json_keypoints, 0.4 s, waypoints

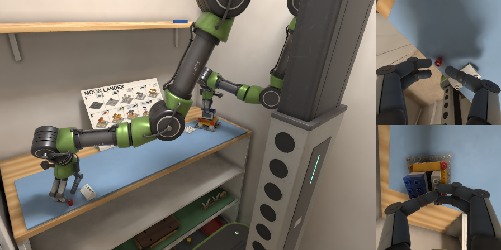R 481 -154 103, 0 -3 -100, -45 89 -3, 0, tips 0 -10 127, 12 8 130, -12 7 130. L 325 634 41, -11 13 -98, 64 -75 -17, 23, tips 0 21 129, 12 -19 130, -12 -19 130. Base. Camera -396 727 626, 69 -58 -44, -63 -77 3
{"right": {"points": [481.5, -150.5, 223.4, 485.9, -163.0, 103.7, 476.8, -145.2, 103.2], "thumb": [0.0, -9.6, 127.4], "index": [11.5, 7.8, 129.9], "middle": [-11.5, 7.4, 129.7]}, "left": {"points": [338.4, 617.9, 158.8, 338.7, 617.9, 36.9, 311.3, 649.7, 44.3], "thumb": [0.0, 20.5, 129.1], "index": [11.5, -19.4, 130.3], "middle": [-11.5, -19.1, 130.5]}, "base": [0.0, 0.0, 0.000]}

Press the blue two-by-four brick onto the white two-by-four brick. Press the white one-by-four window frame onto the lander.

{"right": {"points": [482.0, -150.1, 237.4, 488.3, -167.9, 117.9, 474.3, -140.2, 117.0], "thumb": [0.0, -14.8, 127.6], "index": [11.5, 13.9, 129.9], "middle": [-11.5, 14.1, 129.7]}, "left": {"points": [339.1, 618.5, 159.3, 339.2, 618.5, 37.5, 312.0, 650.1, 44.8], "thumb": [0.0, 20.2, 128.7], "index": [11.5, -19.0, 129.8], "middle": [-11.5, -19.1, 130.6]}, "base": [0.0, -0.3, 0.000]}
